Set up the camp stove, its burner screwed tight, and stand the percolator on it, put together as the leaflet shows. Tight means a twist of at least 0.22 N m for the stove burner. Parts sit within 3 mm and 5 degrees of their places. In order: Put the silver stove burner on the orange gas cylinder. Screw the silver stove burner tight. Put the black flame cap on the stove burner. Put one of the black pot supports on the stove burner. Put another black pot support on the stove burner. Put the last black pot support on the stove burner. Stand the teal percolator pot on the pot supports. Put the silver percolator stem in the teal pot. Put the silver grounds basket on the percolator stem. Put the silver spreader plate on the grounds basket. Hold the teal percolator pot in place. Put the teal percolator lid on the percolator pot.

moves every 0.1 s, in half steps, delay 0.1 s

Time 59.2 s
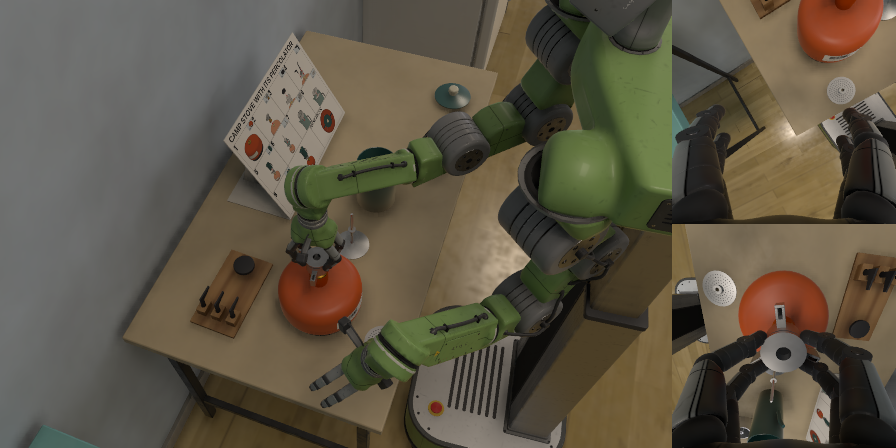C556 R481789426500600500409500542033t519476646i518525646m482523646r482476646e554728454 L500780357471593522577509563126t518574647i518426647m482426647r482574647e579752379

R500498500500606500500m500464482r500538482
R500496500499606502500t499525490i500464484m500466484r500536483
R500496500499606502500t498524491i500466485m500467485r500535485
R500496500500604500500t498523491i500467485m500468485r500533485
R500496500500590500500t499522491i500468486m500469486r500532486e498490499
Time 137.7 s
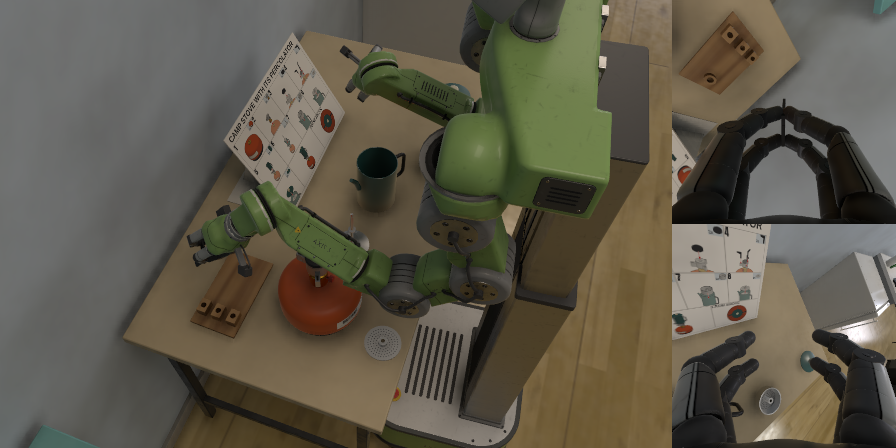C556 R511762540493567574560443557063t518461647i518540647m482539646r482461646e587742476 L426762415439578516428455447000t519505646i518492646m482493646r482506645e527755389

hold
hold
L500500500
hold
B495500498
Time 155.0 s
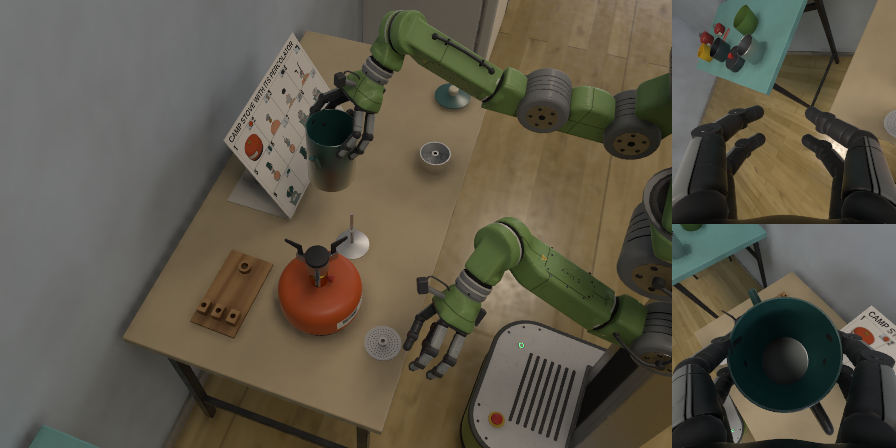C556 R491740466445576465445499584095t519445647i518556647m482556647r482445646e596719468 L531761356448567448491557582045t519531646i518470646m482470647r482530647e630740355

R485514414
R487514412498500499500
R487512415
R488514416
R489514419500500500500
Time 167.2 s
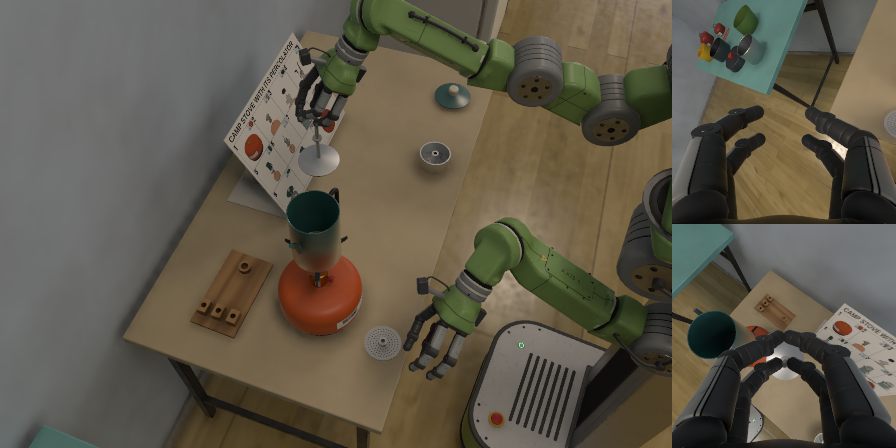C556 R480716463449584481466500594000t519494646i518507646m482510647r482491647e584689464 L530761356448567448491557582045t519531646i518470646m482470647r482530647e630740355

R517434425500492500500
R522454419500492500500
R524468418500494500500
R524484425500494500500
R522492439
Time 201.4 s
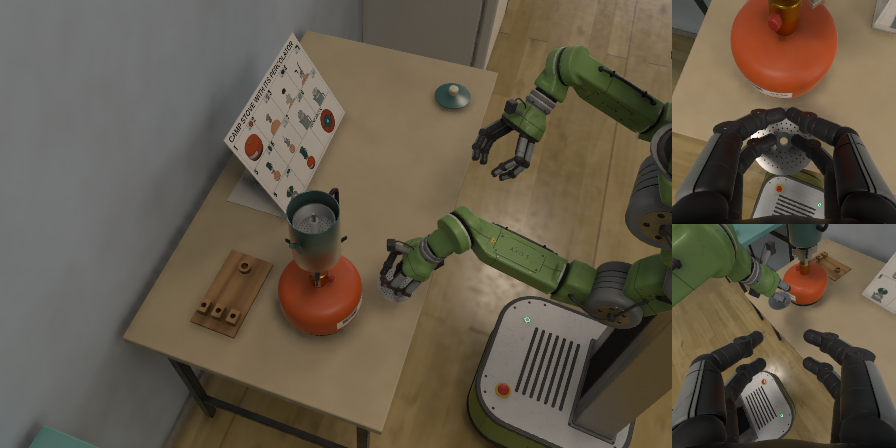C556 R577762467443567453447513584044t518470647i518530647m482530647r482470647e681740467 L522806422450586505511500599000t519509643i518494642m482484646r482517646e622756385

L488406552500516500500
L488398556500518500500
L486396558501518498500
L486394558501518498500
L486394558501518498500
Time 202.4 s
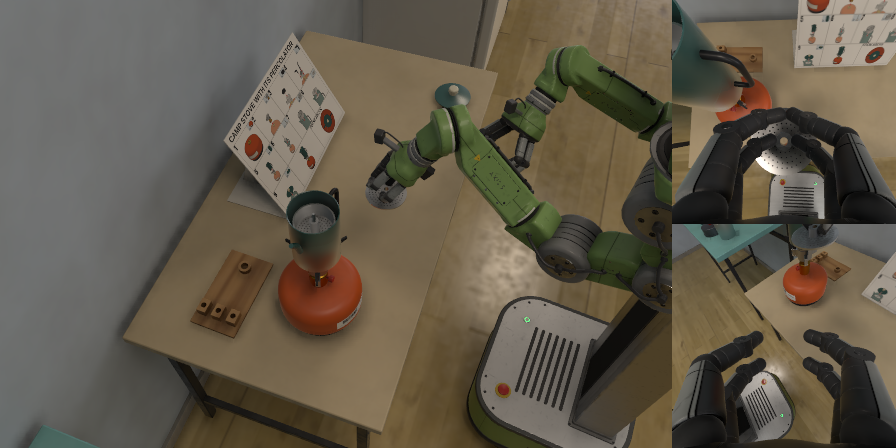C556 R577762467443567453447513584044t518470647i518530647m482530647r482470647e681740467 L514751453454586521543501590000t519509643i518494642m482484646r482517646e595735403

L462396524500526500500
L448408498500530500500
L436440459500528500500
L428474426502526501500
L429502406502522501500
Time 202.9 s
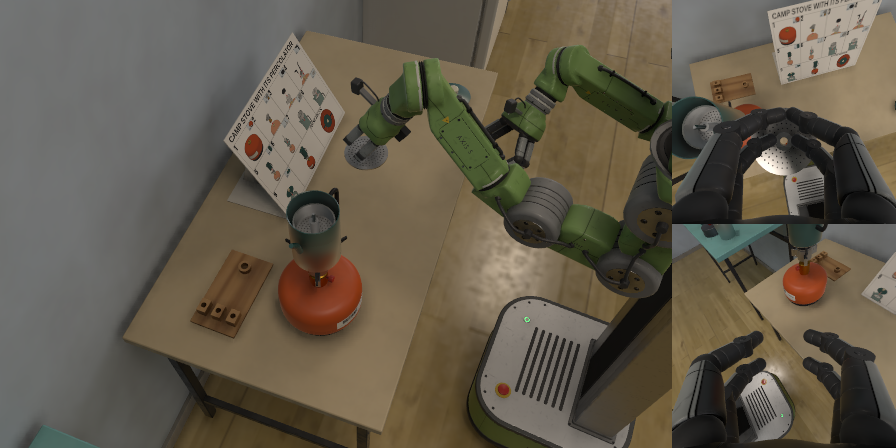C556 R576762467443567453447513584044t518470647i518530647m482530647r482470647e681740467 L503730455461587530562501578000t519509643i518494642m482484646r482517646e581722407

L434516402502520501500
L444520412502516501500
L454516428500512500500
L467510450499508502500
L480506467499506502500
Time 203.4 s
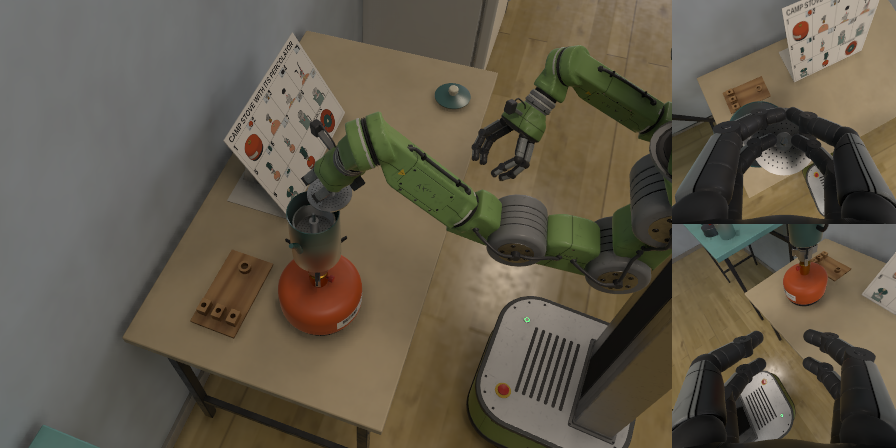C556 R576762467443567453447513584044t518470647i518530647m482530647r482470647e681740467 L485733431468587538576499565000t519509643i518494642m482484646r482517646e569720395

L492502484
hold
hold
hold
hold
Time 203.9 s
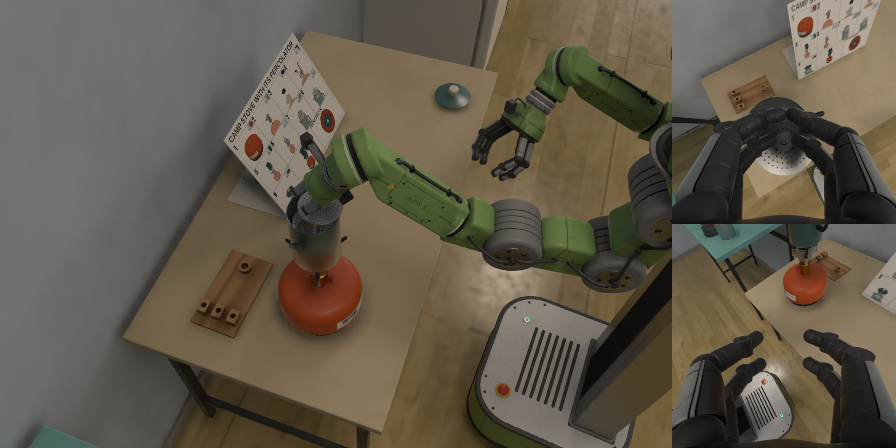C556 R577762467443567453447513584044t518470647i518530647m482530647r482470647e681740467 L483734428468587538577500564000t519509643i518494642m482484646r482517646e569720394

hold
hold
L504498501
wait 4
L489510502
L475520503
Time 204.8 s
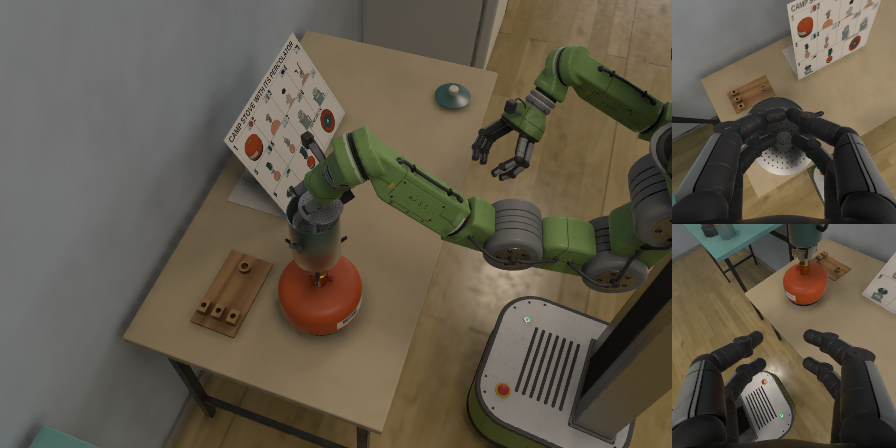C556 R576762467443567453447513584044t518470647i518530647m482530647r482470647e681740467 L483734428468587538577500564000t519509643i518494642m482484646r482517646e568720394

L479522501
L492520501
L500520500
L504520501
L503518500
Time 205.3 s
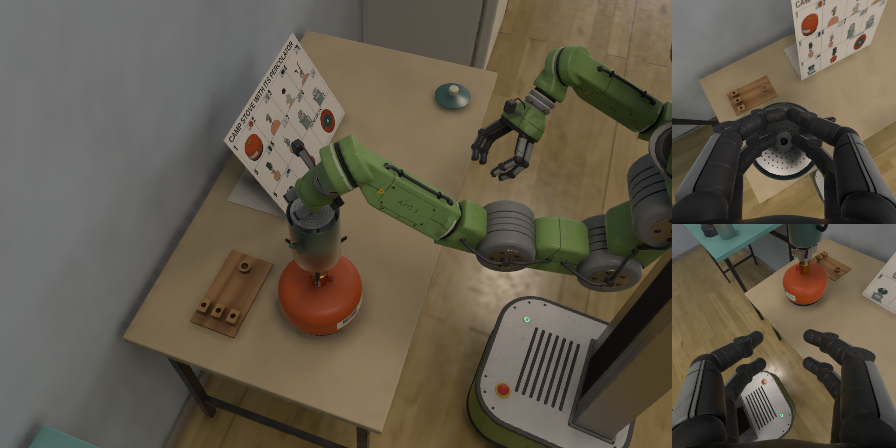C556 R576762467443567453447513584044t518470647i518530647m482530647r482470647e681740467 L479740429468587538577500564000t519509643i518494642m482484646r482517646e567722394

L503518500
L502520501
L502520501m500513495
L502512501t500503501i500496501m500508497r500492497
Lt500509502i500489503m500500499r500500499e497516500
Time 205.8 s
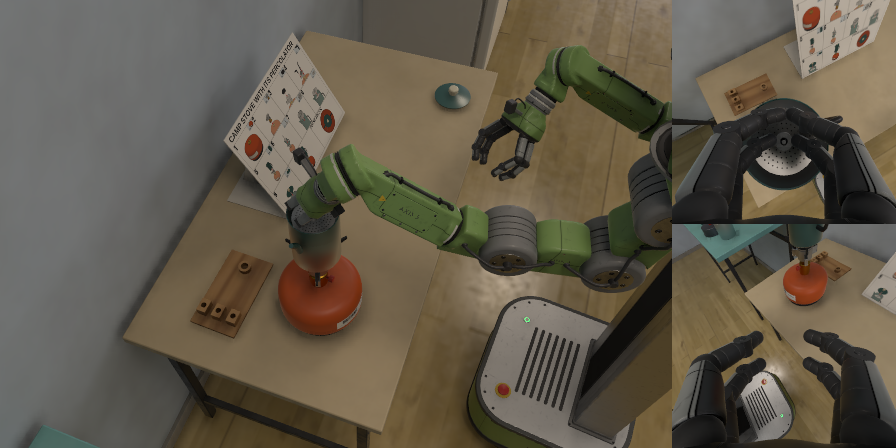C556 R576762467443567453447513584044t518470647i518530647m482530647r482470647e681740467 L479746429468587538577500564000t519509643i518494642m482484646r482517646e568725394

Lt500513503i500484504m500494500r500506500
L503498500i500486504m500493501r500506501
Lm500493501r500506501
Lm500497501r500503501
Li500499500m500499500r500501500
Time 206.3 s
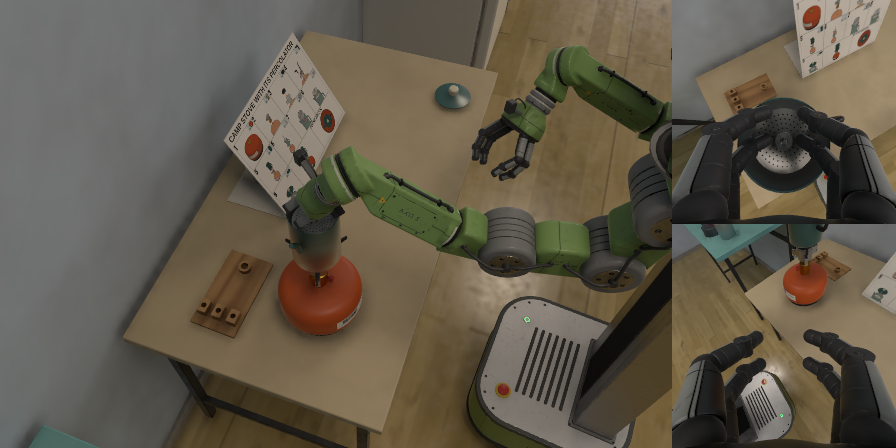C556 R576762467443567453447513584044t518470647i518530647m482530647r482470647e681740467 L479746429468587538577500564028t519522646i518478647m482477647r482523647e568726394

Lt500501500
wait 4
L503500500
hold
hold
hold
L503472500e492494501
R498498499t500497500i500503500m500502500r500498500 L504446498499498502500i500499500
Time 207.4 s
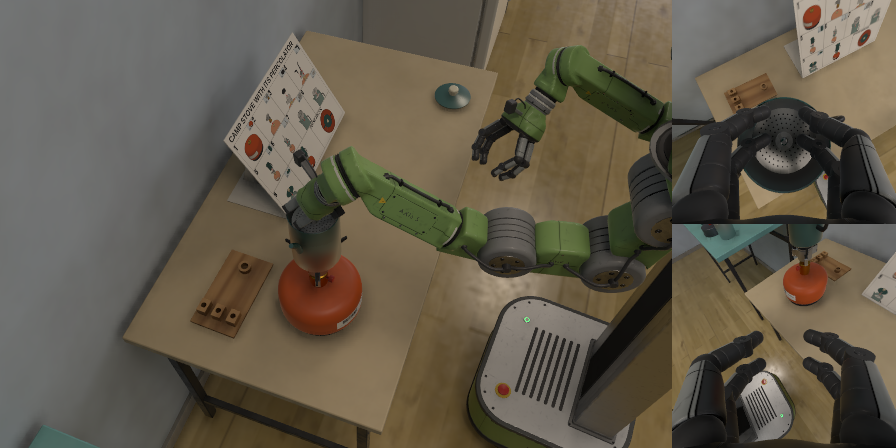C556 R576762467443567453447513584044t518470647i518530647m482530647r482470647e681740467 L479746429468587538577500564030t519523646i518477647m482477647r482523647e567726394

R483488492 L506438492491492508500
R463476482503500500500 L512446484484486515500t500501500i500499500m500499500r500501500
R442466474t500495500i500505500m500505500r500495500 L518452473475476526500
R427458467504500501500t500498500i500503500m500503500r500497500 L521458466469470534500t500502500i500499500m500498500
R419452464504500501500t500493500i500507500m500508500r500492500 L525462461468466539500i500499500m500499500r500501500
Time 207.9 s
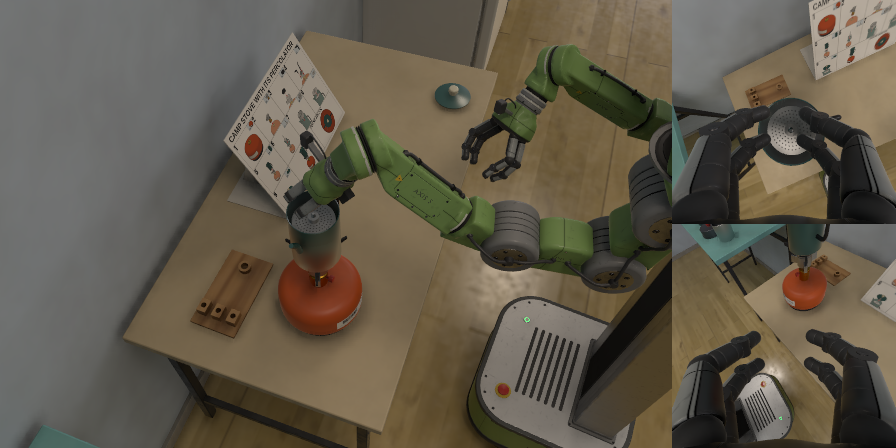C556 R566757463443568454447512584053t518465647i518534647m482534647r482466647e670740473 L481732424451585521566520572032t519524646i518476647m482476647r482524647e573726398

R416450462506500499500t500498500i500502500m500503500r500497500 L528468456470466540500t500502500i500498500m500498500r500502500
R416452462506500499500t500493500i500507500m500507500r500493500 L540482450472466537500
R415454460504500501500t500498500i500503500m500502500r500498500 L554500446477464530500i500498500m500498500r500502500
R415458460504500501500t500493500i500508500m500507500r500493500 L568520441483466522500t500501500
R413462462506500502500t500498500i500503500m500503500r500497500 L574534438488470513500t500502500i500498500m500498500r500502500
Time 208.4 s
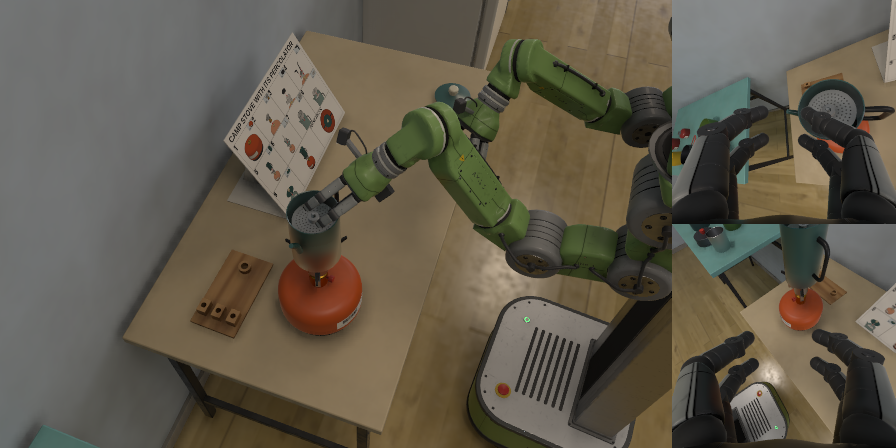C556 R543745452445571457446509584066t518459647i518541647m482540647r482460647e644734476 L491727410426565483530554579036t519526646i518474647m482474647r482526647e590741399

R412466461506502502500t500493500i500507500m500507500r500492500 L578546441492472507500
R412470461504502501500t500498500i500503500m500503500r500497500 L580554445497474500500i500498500r500502500
R409476461504500501500t500493500i500507500m500508500r500493500 L580560448501476496500t500501500
R409482461506500502500t500497500i500503500m500503500r500497500 L582564449500476493500t500501500m500499500
R407488460t500493500i500508500m500508500r500492500 L582566449500476493500i500499500r500501500
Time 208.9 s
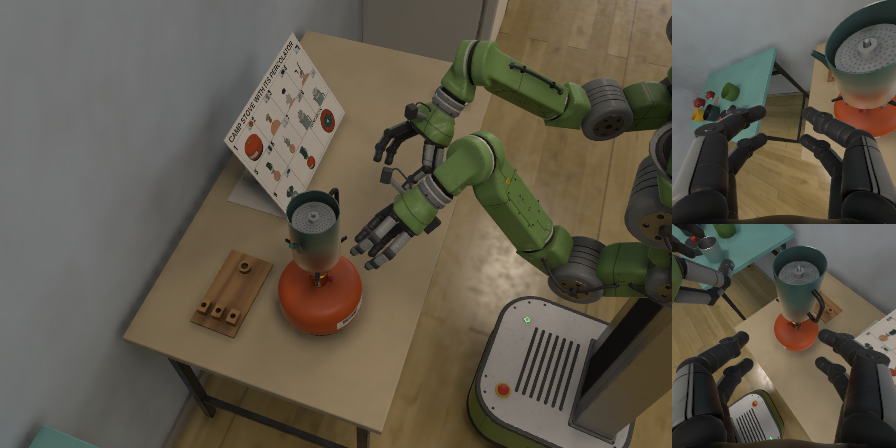C556 R519738442446574460446506584081t518451647i518548647m482549647r482452647e620725472 L511740394430562464510557581040t519528646i518472647m482472647r482528647e611750390

R407492460503502502500t500498500i500503500m500502500r500497500 L582566449500476493500t500502500i500498500m500498500r500501500
R407496460506502502500t500493500i500507500m500507500r500493500 L579564452502476491500t500501500r500501500
R409498461506500502500t500498500i500502500m500502500r500498500 L575562454500478493500t500501500r500501500
R414498465505500504500t500493499i500507499m500507499r500493499 L565552461499482494500r500501500
R423498469503500502500t500499499i500502499m500502499r500498499 L550540470501484496500
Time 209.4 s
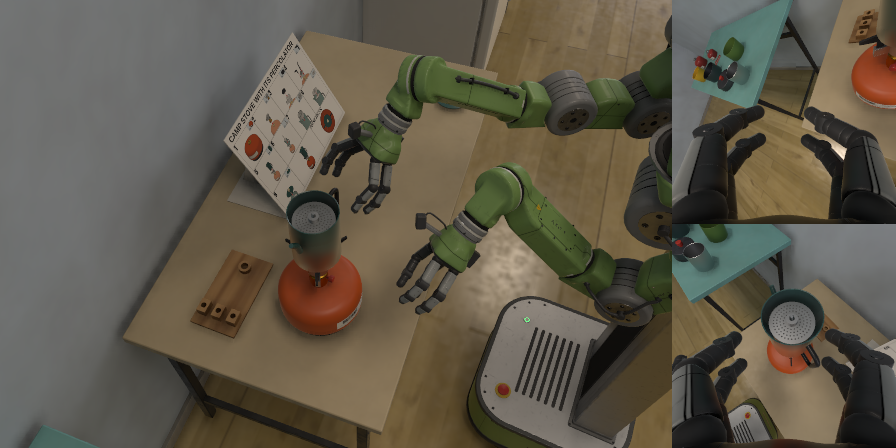C556 R494737431446576463446502584094t518445647i518555647m482555647r482445647e598712465 L531756381442566452496557582044t519530646i518470647m482470647r482529647e630751380

R444498478t500494500i500507500m500507500r500493500 L535528481500488497500
R466498489503502502500t500491501i500510500m500511500r500490500 L524518488
R485500496t500490501i500513500m500513500r500487500
Rt500492500 L508500499500498500500
R504498501499500502500t500495500i500504500r500496500
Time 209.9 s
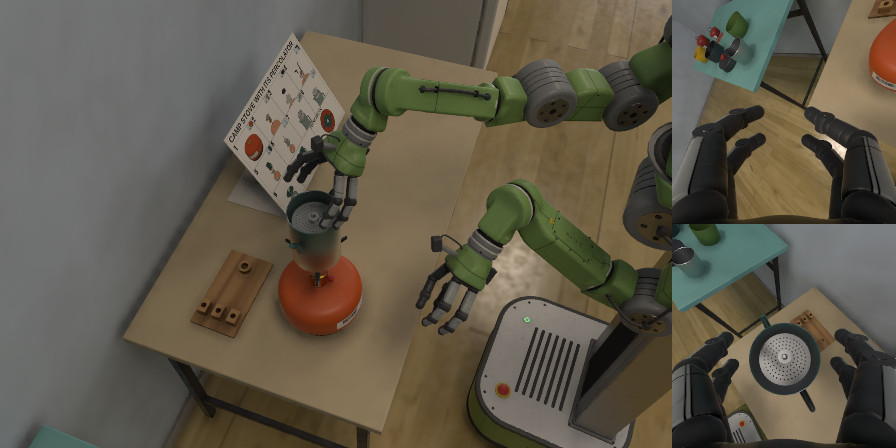C556 R482737426446576465446500584121t518433647i518569647m482569647r482431647e591705462 L538762377446567448491557582044t519530646i518470647m482470647r482530647e635751378

hold
hold
Re493526500 Le491510506
hold
R503512502
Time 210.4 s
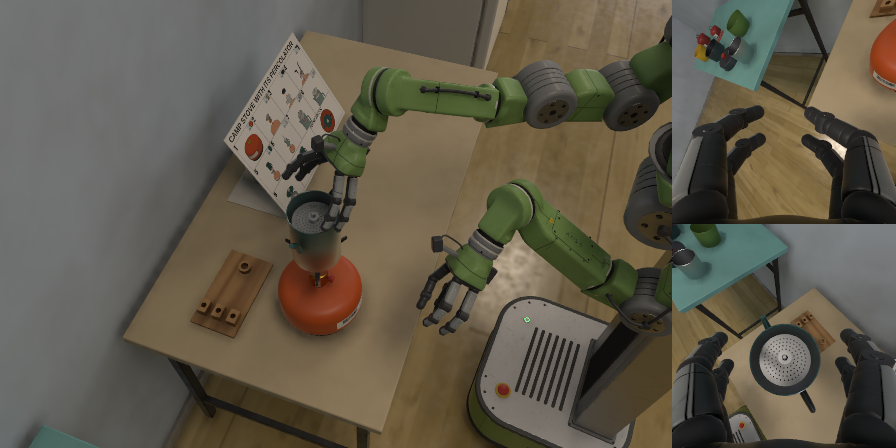C556 R482737426445576465446500584126t518429647i518571647m482571646r482429647e590708462 L538762377447567448491557582044t519530646i518470647m482470647r482530647e635752378

R503534502
R503552502t500502500i500497501m500497501r500502501
R503552502t500507502i500490503m500489503r500510503
R503548502t500503500i500497500m500497500r500504500
R502544501t500508502i500487503m500487503r500513503
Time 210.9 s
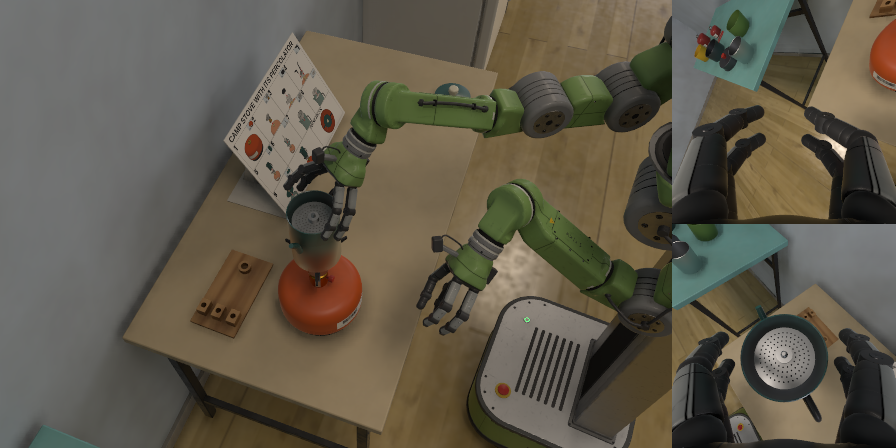C556 R482748426446576465446500584117t518433648i518566648m482566648r482434648e591714463 L538762377447567448491557582044t519530646i518470647m482470647r482530647e635752378

R503532500t500498498i500503498m500503498r500496498
R504514501t500504501i500493501m500493501r500506501
Rt500513501i500480501m500480501r500520501
Rt500498499i500505498m500505498r500496498
Rt500500498i500508498m500507498r500492498
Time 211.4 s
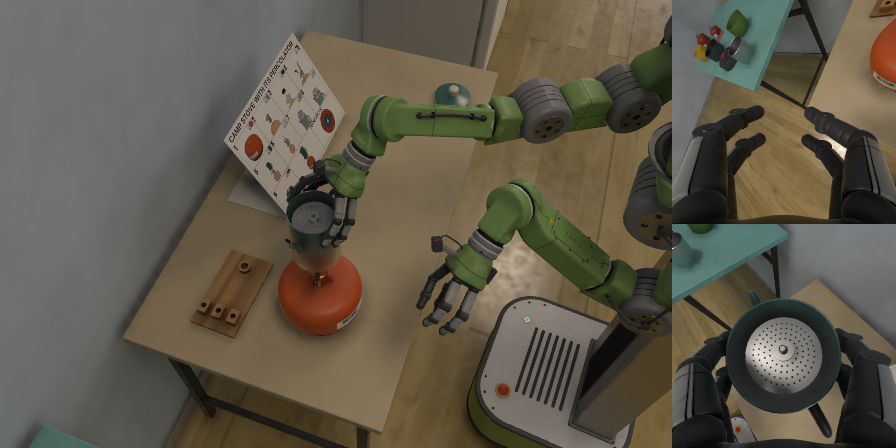C556 R482753426445576465446500584102t518439649i518557649m482558649r482441649e592716463 L538762377447567448491557582044t519530646i518470647m482470647r482530647e635752378

Rt500507500i500490500m500489500r500511501
Rt500524501i500465500m500465500r500534501
Rt500534498i500449494m500449494r500551495
Ri500455494
Rt500529498i500455494
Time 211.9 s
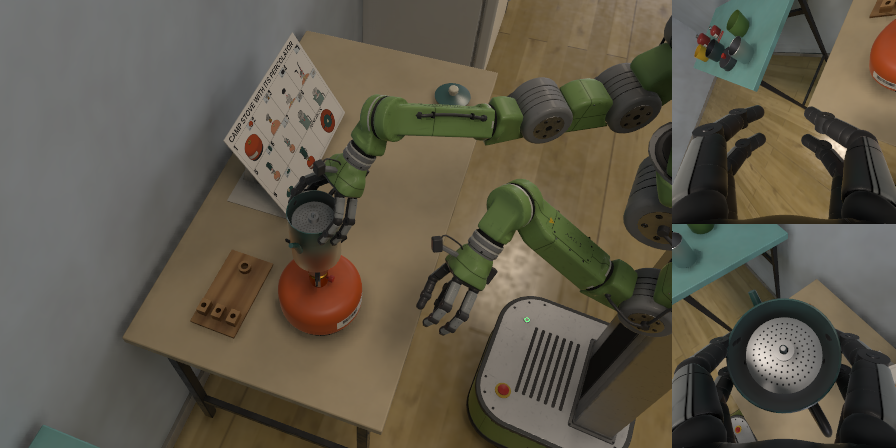C556 R482753427446576465446500584094t518445648i518555648m482556648r482444649e592716463 L538762377447567448491557582044t519530646i518470647m482470647r482530647e635752378

Rm500452494
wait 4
R504496501
hold
hold
hold
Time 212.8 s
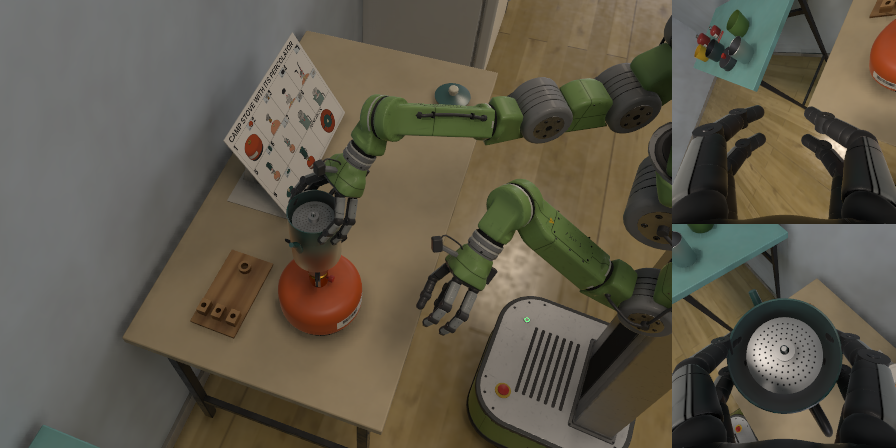C556 R482753427446576465446500584094t518445647i518555648m482556648r482444649e592716463 L538762377447567448491557582044t519530646i518470647m482470647r482530647e635752378

R503492500
R502490497
R502494497
R501498498
R503498500499502502500
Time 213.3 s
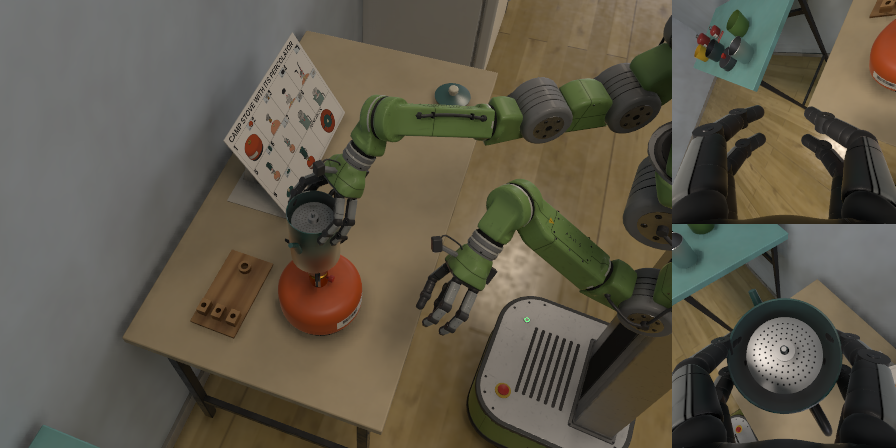C556 R482753426446576465446500584094t518445647i518555648m482556648r482444649e592716462 L538762377447567448491557582044t519530646i518470647m482470647r482530647e635752378

R504498501499504502500t500521500i500465498m500463498r500534498
Rt500507501i500488501m500487501r500512501
Rt500499500i500501500m500501500r500499500
Rt500499500i500501500m500501500r500499500
Rt500499500i500501500m500501500r500498500
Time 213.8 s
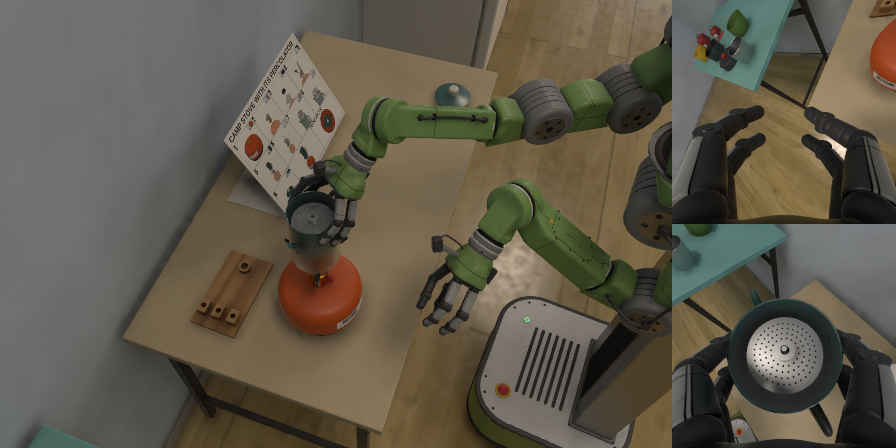C556 R482753426445576466447500585100t519443647i518558648m482559648r482442648e592717462 L538762377447567448491557582044t519530646i518470647m482470647r482530647e635752378

Rt500499500i500501500m500501500r500498500
Rt500493500i500505500m500505500r500494500
Rt500489500i500510500m500509500r500491500
Ri500509499m500507499r500492499
Rt500497500i500504499m500503499r500497499
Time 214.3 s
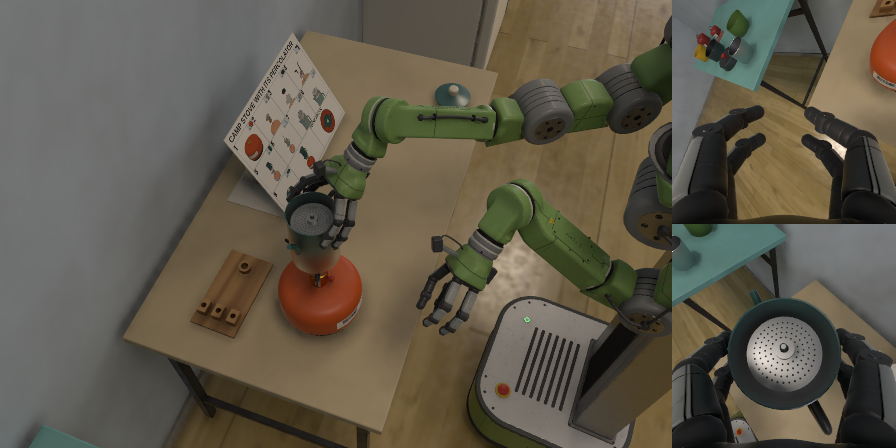C556 R482753426445576466447500585120t519432647i518567648m482567647r482433648e592717462 L538762377447567448491557582044t519530646i518470647m482470647r482530647e635752378

Ri500500499r500500499
Rr500500499
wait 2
R503498500t500502500
R501498498t500507501i500490502m500490502r500509502
R501498498t500501500i500499500m500498500r500501500
Rt500505499i500495499m500494499r500505499
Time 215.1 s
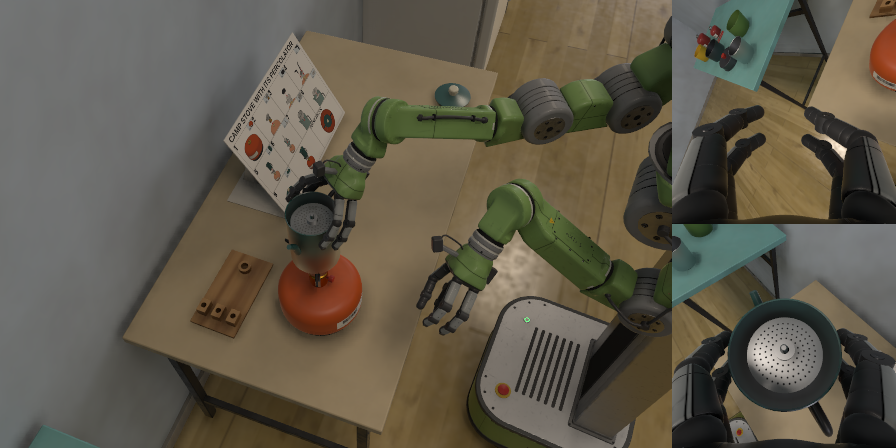C556 R482753425444576465447500585110t519437648i518562648m482562648r482437648e592716462 L538762377447567448491557582044t519530646i518470647m482470647r482530647e635752378

Rt500508499i500492499m500492499r500508499
Rt500509499i500490499m500490499r500510499
Rt500508500i500496500m500501500r500504500
Rt500501501i500492501m500490501r500508501
Rt500514502i500473500m500470500r500527500
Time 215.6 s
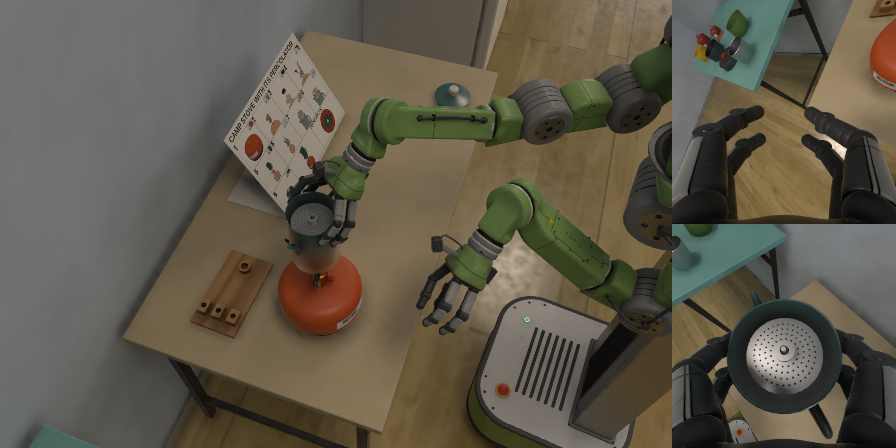C556 R482753425445576466447500585098t519444646i518558646m482559646r482443646e592716462 L538762377447567448491557582044t519530646i518470647m482470647r482530647e635752378

Rt500526500i500454495m500452494r500544495
Rt500531499i500452493m500450493r500549493
hold
hold
R504496501
R505494504
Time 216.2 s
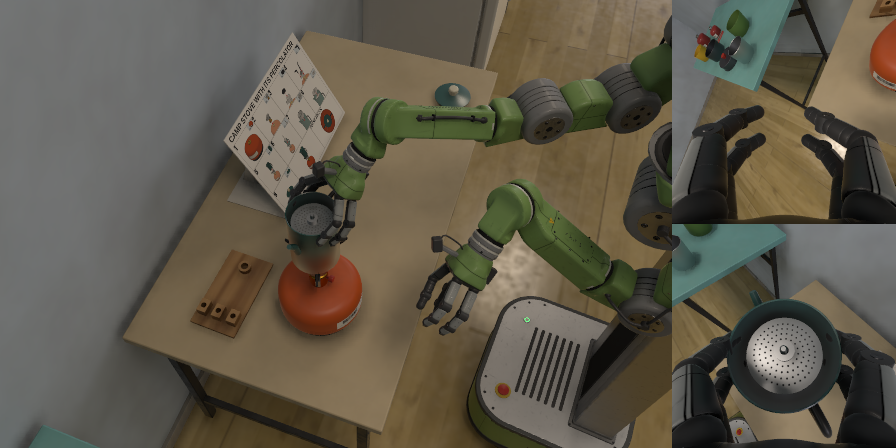C556 R482753425445576466447500585095t519445647i518555647m482556647r482444647e592716462 L538762377447567448491557582044t519530646i518470647m482470647r482530647e635752378

R505496504
R503498502
R504498501
hold
hold
hold
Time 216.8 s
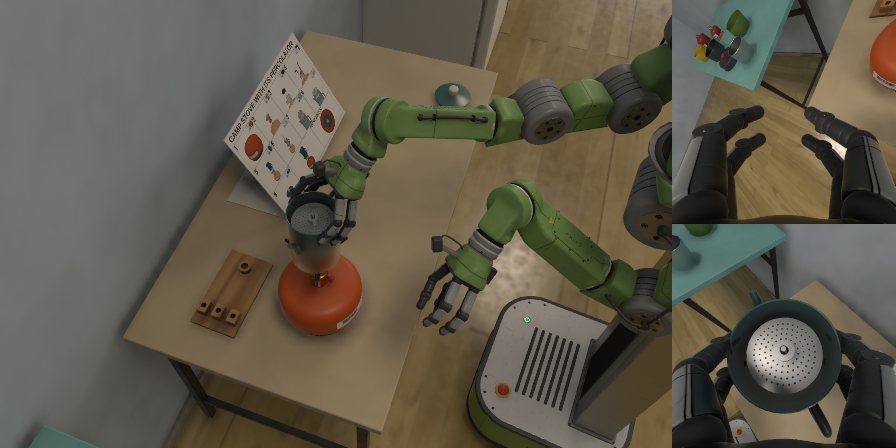C556 R482753426445576466447500585095t519444647i518555647m482556647r482444647e592716462 L538762377447567448491557582044t519530646i518470647m482470647r482530647e635752378

hold
R504500501t500522500i500463497m500462497r500537497
Rt500508501i500487501m500487501r500513501
Rt500499500i500501500m500501500r500499500
Rt500499500i500501500m500501500r500499500
Rt500498500i500501500m500501500r500498500
Rt500498500i500501500m500501500r500498500
R503498502t500495500i500504500m500505500r500494500
Rt500491500i500510500m500509500r500491500
Rm500507500
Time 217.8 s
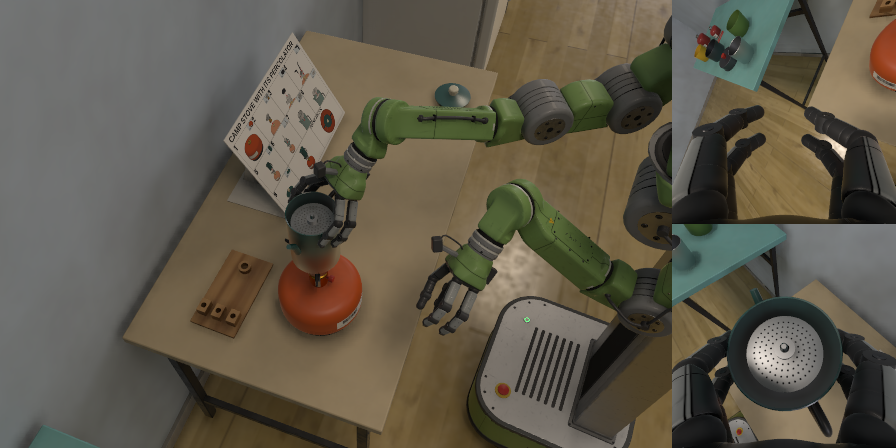C556 R482753426445576466447500585106t519439647i518561647m482562646r482439647e592717462 L538762377447567448491557582044t519530646i518470647m482470647r482530647e635752378

Ri500505500
Rt499499500
Ri500499500
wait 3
R502498501t500501500i500499500m500497501r500502500
R500498500t500508502i500489503m500488503r500511503
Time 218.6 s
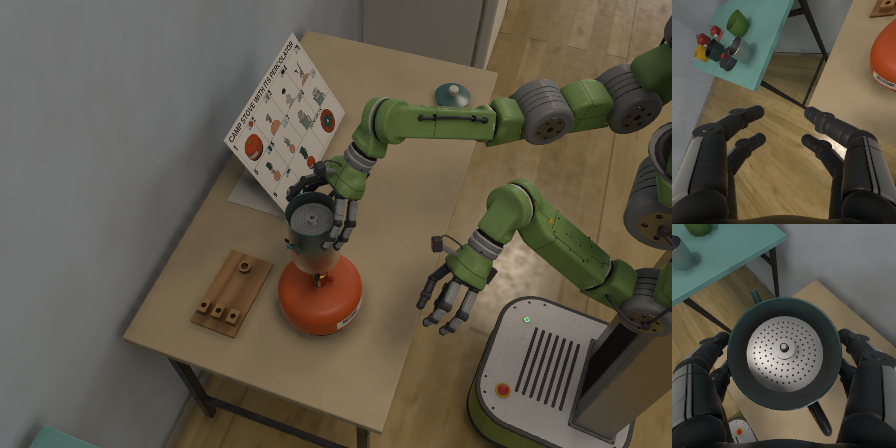C556 R482753426445576465447500585119t518432647i518567647m482567646r482433647e592717462 L538762377447567448491557582044t519530646i518470647m482470647r482530647e635752378

Rt500502500i500498500m500497500r500502500
R503498500t500506499i500495499m500495499r500505499
Rt500508498i500493498m500493498r500507498
Rt500509499i500491499m500491499r500510499
Rt500508500i500496500m500501500r500505500
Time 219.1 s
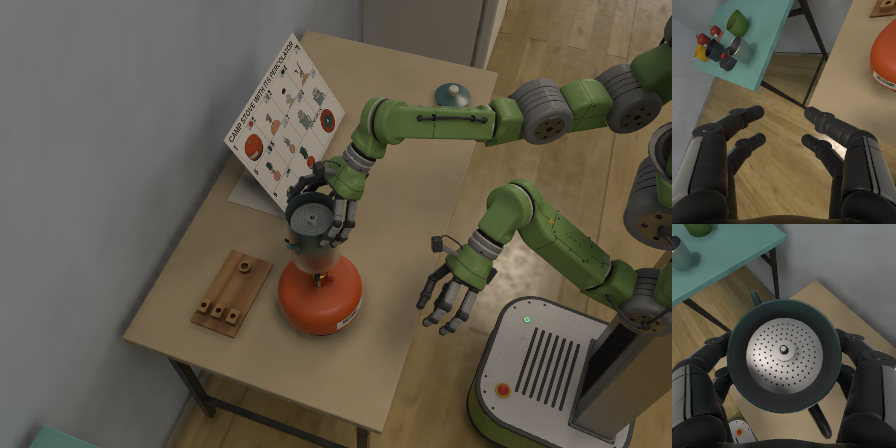C556 R482753425445576466447500585098t518443646i518557646m482558646r482443646e592716462 L538762377447567448491557582044t519530646i518470647m482470647r482530647e635752378

Rt500503501i500490501m500488501r500511501
Rt500515502i500470500m500468500r500530500
Rt500528500i500452495m500450494r500546495
Rt500531499i500451493m500449493r500549493
Rm500450492
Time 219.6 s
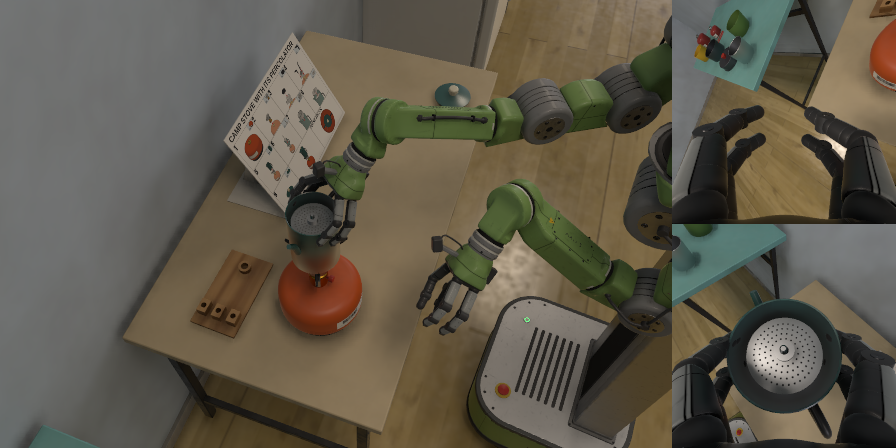C556 R482753425445576466447500585095t518444647i518555647m482556647r482444646e592716462 L538762377447567448491557582044t519530646i518470647m482470647r482530647e635752378

Rr500549492
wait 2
R504494501
R505492504500498500500
R506490505500496500500
R508492506499496502500
R508496503
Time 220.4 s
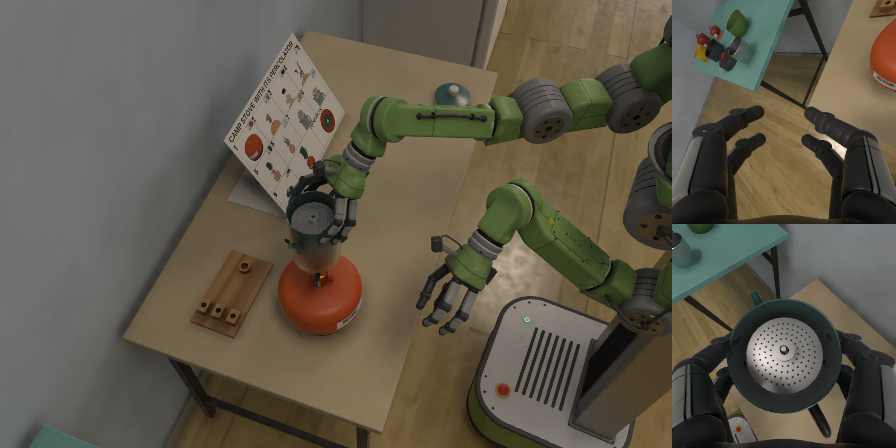C556 R483753426446576465445500584095t518445647i518555647m482556647r482445646e592716463 L538762377447567448491557582044t519530646i518470647m482470647r482530647e635752378

R506500502
R504500501
Rt500523500i500463497m500461497r500538497
Rt500508501i500487501m500487501r500513501
Rt500499500i500501500m500501500r500499500
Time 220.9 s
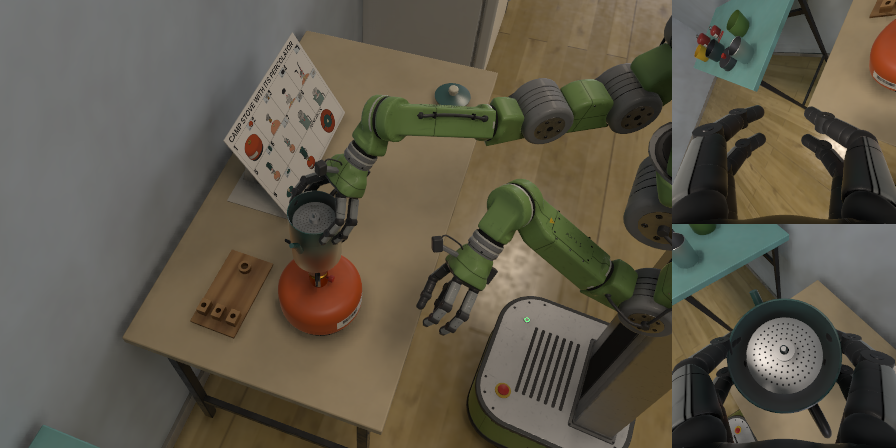C556 R483753426445576464445500584096t519444647i518556647m482557647r482444647e592717463 L538762377447567448491557582044t519530646i518470647m482470647r482530647e635752378

Rt500499500i500501500m500501500r500499500
Rt500498500i500501500m500501500r500498500
Rt500498500i500501500m500501500r500498500
Rt500495500i500505500m500505500r500494500
Rt500490500i500510500m500509500r500490500
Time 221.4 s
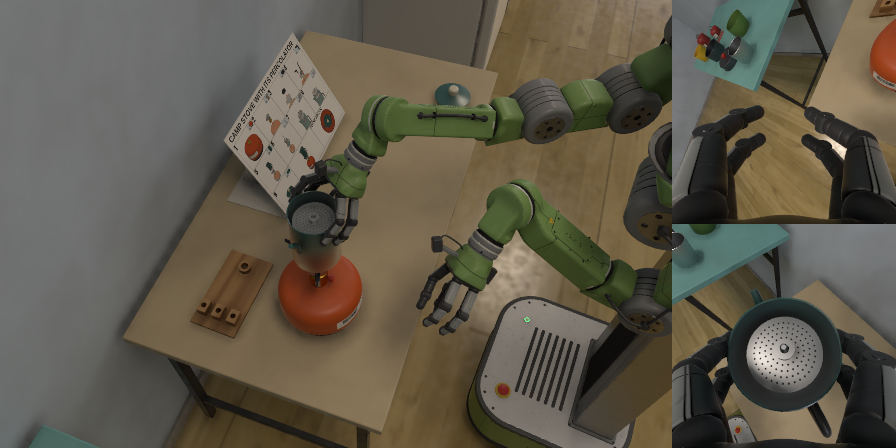C556 R483753426445576464445500584104t519440647i518560647m482560646r482441647e592717463 L538762377447567448491557582044t519530646i518470647m482470647r482530647e635752378

Rt500492500m500507500r500492500
Rt500496500i500504500
hold
hold
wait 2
R509472504
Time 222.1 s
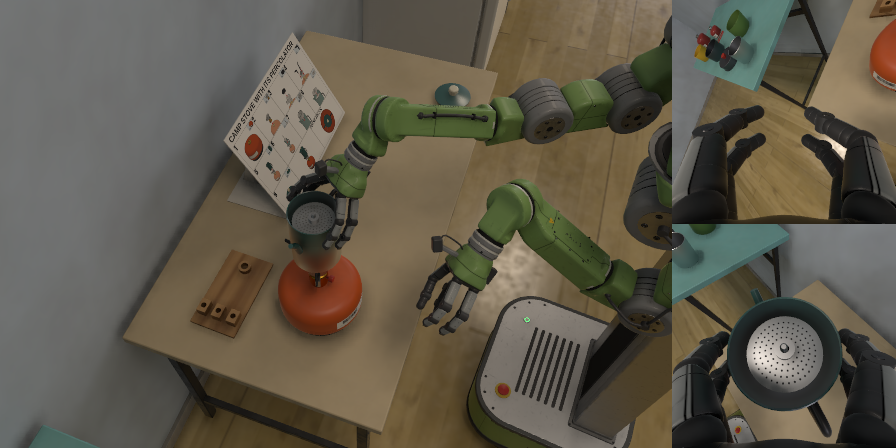C556 R483753426445576464445500584120t519432647i518568647m482567646r482432646e592717463 L538762377447567448491557582044t519530646i518470647m482470647r482530647e635752378

R516446509
R520432513
R524432515t500501500m500499500r500501500
R525438527501502498500i500499500
R527452543503508500500t500503500i500498500m500497500r500503500
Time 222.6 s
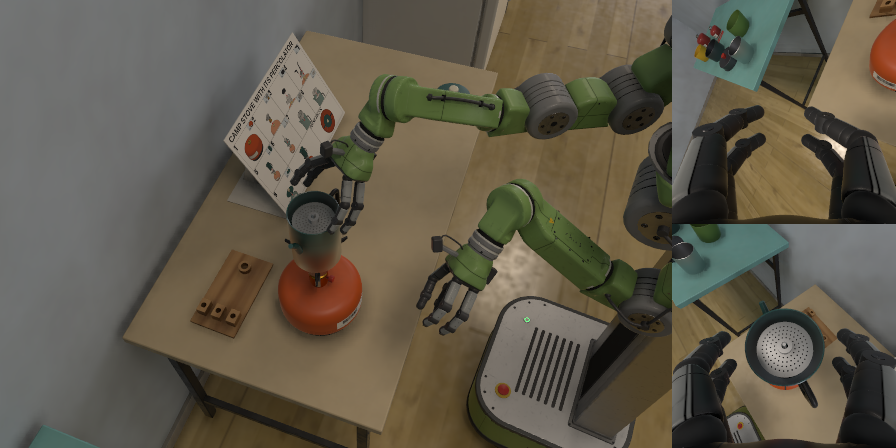C556 R486741428445575464445500584119t519432647i518568647m482567646r482433646e594714464 L538762377447567448491557582044t519530646i518470647m482470647r482530647e635752378

R532480570504516498500i500495501m500494501r500505501
R539508595507522498500t500510502i500485503m500484503r500516503
R542522607507524500500t500503500i500497500m500498500r500502500
R541526611507526500500t500506501i500491501m500490501r500510501
R539526610506528502500t500496499i500505498m500504498r500496498
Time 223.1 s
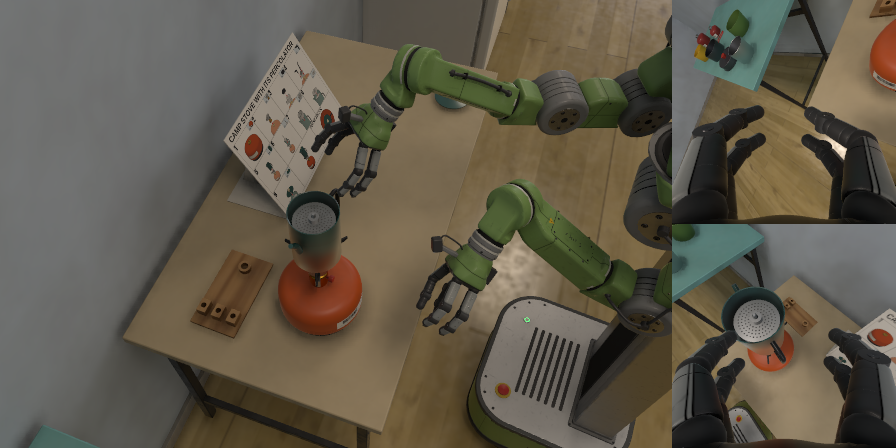C556 R496738451440577478460496592102t519440648i518558648m482557648r482442648e605721472 L538762377447567448491557582044t519530646i518470647m482470647r482530647e635752378

R541526609506528502500t500501499i500500499m500500499r500500499
R541528609506528502500t500501499m500500499r500499499
R539528610506526505500t500510501i500487501m500486501r500514501
R539528610505526506500t500503500i500500499m500499500r500501500
R541528609505528506500t500504499i500498499m500499499r500502499
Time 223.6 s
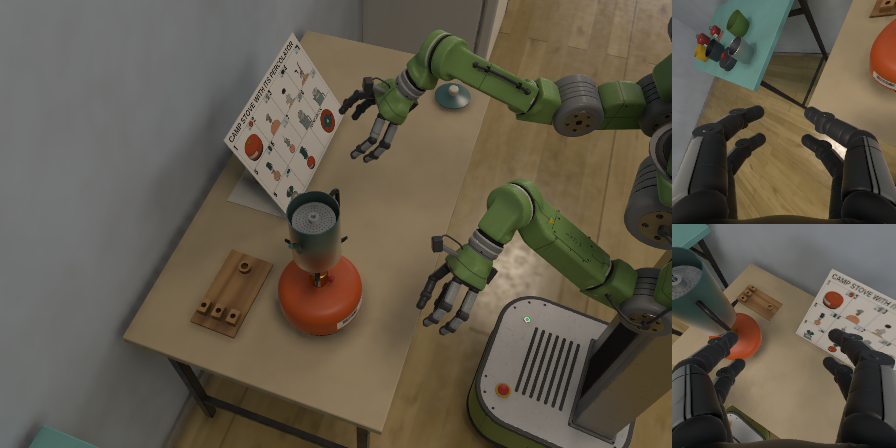C556 R506745480434575497484490598092t519445648i518553648m482551648r482449648e618731479 L538762377447567448491557582044t519530646i518470647m482470647r482530647e635752378

R542528607504528508500t500501499i500500499m500503499
R543530605504526508500t500502499i500497499m500498499r500502499
R546534605504524508500t500502500i500499500m500498500
R547536603502524507500t500508500i500488500m500487500r500513500
R549542600502526507500t500502500i500497500m500497500r500503500
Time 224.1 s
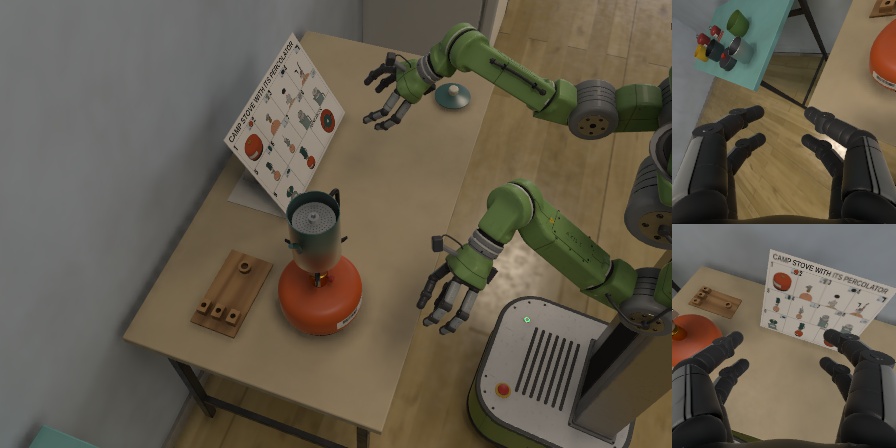C556 R517753509430570515508487599089t519448646i518552647m482551646r482449646e631739484 L538762377447567448491557582044t519530646i518470647m482470647r482530647e635752378

R552544597501524506500t500503500i500495500m500497500r500503500
R556548595499524504500t500501500
R557552594499522504500t500503500i500497500m500498500r500502500
R558558589498522503500t500504500
R560558586497522500500i500494500m500494500r500506500
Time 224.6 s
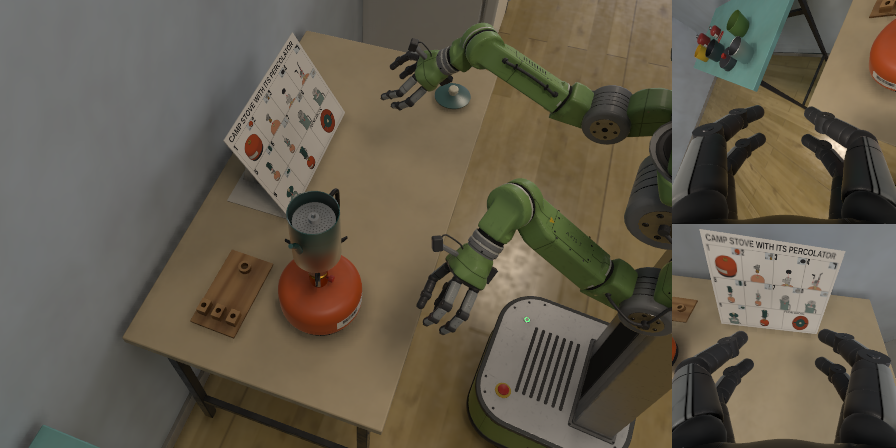C556 R531766536432567529529489595076t519453646i518545647m482545647r482455646e641746486 L538762377447567448491557582044t519530646i518470647m482470647r482530647e634752378

R564562581497522500500t500513499i500480498m500479498r500521498
R565564580496522499500t500503500i500496500m500496500r500504500
R565564580496522499500t500503500i500497500m500498500r500503500
R564564578497522500500t500501501i500504501m500505501r500495501
R565564577497522500500
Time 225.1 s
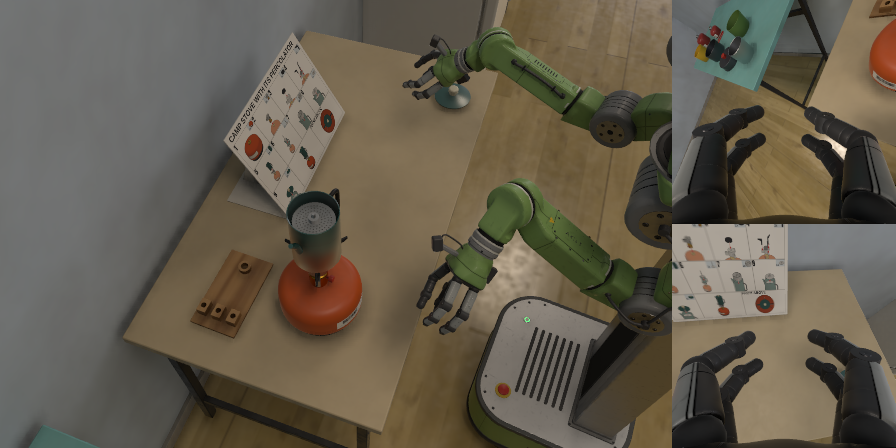C556 R546781556438569537546493589059t519460646i518536646m482536646r482464646e646749487 L538762377447567448491557582044t519530646i518470647m482470647r482530647e634752378

R565564577497522500500t500502500i500499500m500499500r500501500
R565564580497522500500t500502499i500496499m500496499r500504499
R564566578499520502500t500508499i500487498m500487498r500513498
R565566577498522503500t500501500i500499500m500499500r500501500
R565564577498522503500t500509499i500488498m500488498r500512498
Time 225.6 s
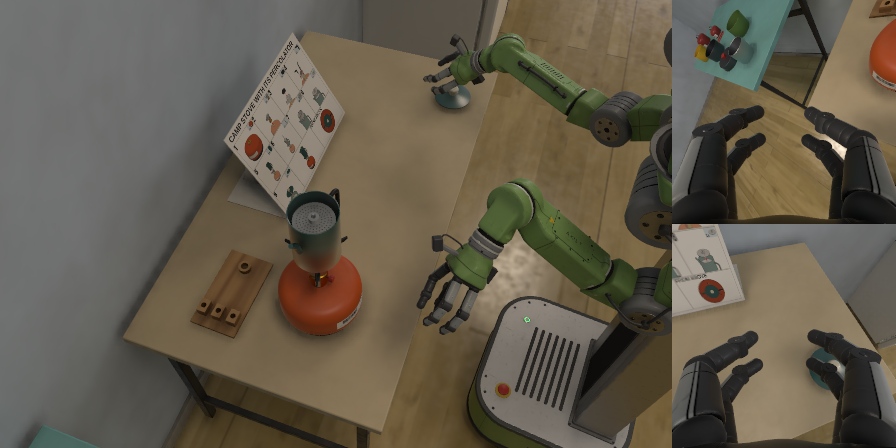C556 R565801579446570547563497577047t518467646i518530646m482530646r482470645e648753492 L538762377447567448491557582044t519530646i518470647m482470647r482530647e634752378

R560560573499520502500t500501500i500502501m500502501r500498501
R553554566500518503500t500504500i500494500m500494500r500505500
R543540550502514501500t500499500i500504501m500504501r500496501
R530526533500510500500t500500501
R519516522500508500500
